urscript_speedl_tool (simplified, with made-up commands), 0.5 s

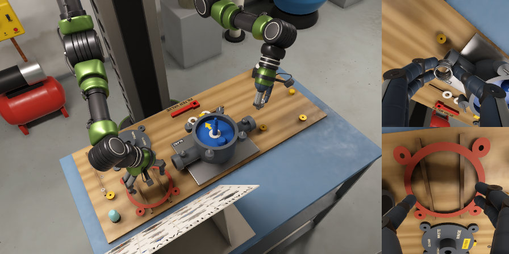R -181 836 431, 0 100 0, -85 0 -52, 90, tips 0 -54 146, 12 53 147, -12 53 147. L 203 735 663, 1 100 0, -49 0 -87, 22, tips 0 19 145, 12 -19 146, -12 -22 147. Base. Camera 903, -4 79 61, 100 5 0

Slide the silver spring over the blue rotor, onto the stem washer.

right: speedl(in_tool([0.000, 0.001, 0.000, 0.00, 0.00, 0.00]), a=5)
right: rq_move(72)
right: set_thumb([0.000, 0.000, 0.000])
right: set_index([0.000, 0.000, 0.000])
right: set_middle([0.000, 0.000, 0.000])
left: speedl(in_tool([-0.115, 0.180, -0.095, -0.01, -0.01, 0.18]), a=5)
left: rq_move(241)
left: set_thumb([0.000, 0.000, 0.000])
left: set_index([0.000, 0.000, 0.000])
left: set_middle([0.000, 0.000, 0.000])
set_base([0.000, 0.000, 0.000])
